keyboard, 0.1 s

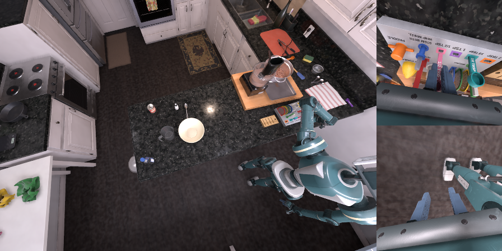R 1009 1695 -355, -19 96 20, -61 -28 74, 40. L 1077 1166 484, -18 82 54, -96 -1 -29, 10. Base. Camera 2173, -4 94 33, 100 4 0

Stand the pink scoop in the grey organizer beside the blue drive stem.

L> f1 x4
